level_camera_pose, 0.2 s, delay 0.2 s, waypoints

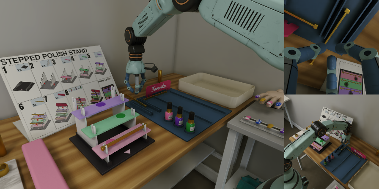R -27 323 788, 0 100 0, -77 0 -64, 18, tips 0 -19 146, 14 8 145, -13 8 145. Base. Camera 393, 0 40 92, 100 -1 0
R493581447500600500423500436018t500500500i500500500m500500500 B500500500

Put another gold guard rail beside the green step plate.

R490585451499600500423500436024t500498501i504503502m496503501
